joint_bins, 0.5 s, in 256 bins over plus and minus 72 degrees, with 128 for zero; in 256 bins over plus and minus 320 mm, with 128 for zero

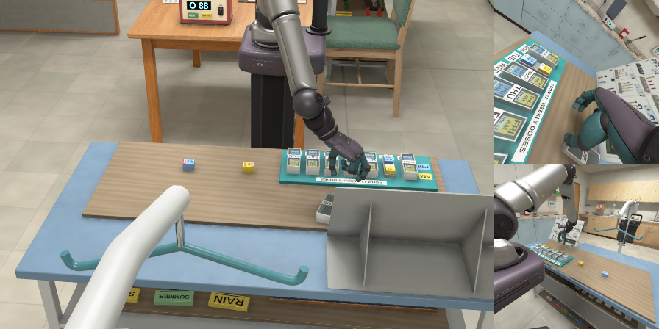R joints -5 57 15 80 39 36 -99, 586 249 93, 0 1 -100, 17 98 1, 52, tips 15 14 125, 24 80 126, 6 80 125, -10 40 66, -22 39 60. Torso joints 722. Base. Camera 1992 136 1037, -83 -9 -55, -11 99 0

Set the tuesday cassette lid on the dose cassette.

130 140 123 108 126 135 135 138 128 128 128 128 128 128 128 128 128 128 128 128 128 128 128 128 128 128 128
